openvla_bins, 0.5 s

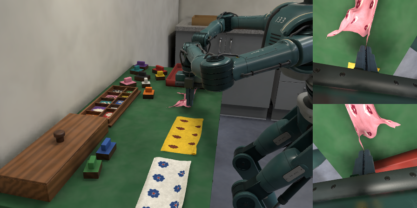R 190 -86 1348, 0 92 39, -93 -15 35, 2. L 131 -6 1159, 1 92 40, 96 11 -26, 1. Base. Camera 490, 0 -92 -40

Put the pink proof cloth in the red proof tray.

128 126 130 127 104 118 0 128 129 126 128 123 126 3 128 128 128
